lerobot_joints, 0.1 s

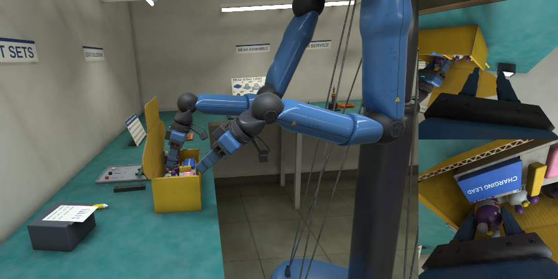R joints -18 21 78 -8 -81 23, 616 -78 93, 33 -4 -94, 10 100 0, 55. L joints 8 -14 123 22 -67 -29, 495 196 177, 70 -25 -67, 34 94 0, 40. Torso joints 753. Base. Camera 489 912 449, -1 -96 -28, -100 3 -6
{"right_j1.pos": -17.6, "right_j2.pos": 20.9, "right_j3.pos": 78.0, "right_j4.pos": -8.0, "right_j5.pos": -80.8, "right_j6.pos": 23.3, "right_grip.pos": 58, "left_j1.pos": 8.1, "left_j2.pos": -13.8, "left_j3.pos": 123.3, "left_j4.pos": 22.2, "left_j5.pos": -66.8, "left_j6.pos": -28.7, "left_grip.pos": 42, "t1.pos": 753.0, "forward.pos": 0.0, "left.pos": 0.0, "turn_left.pos": 0.0}

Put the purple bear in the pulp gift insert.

{"right_j1.pos": -17.6, "right_j2.pos": 20.7, "right_j3.pos": 74.3, "right_j4.pos": -8.1, "right_j5.pos": -76.8, "right_j6.pos": 23.8, "right_grip.pos": 52, "left_j1.pos": 8.1, "left_j2.pos": -13.8, "left_j3.pos": 123.3, "left_j4.pos": 22.3, "left_j5.pos": -66.7, "left_j6.pos": -28.8, "left_grip.pos": 42, "t1.pos": 753.1, "forward.pos": 0.1, "left.pos": 0.0, "turn_left.pos": 0.0}
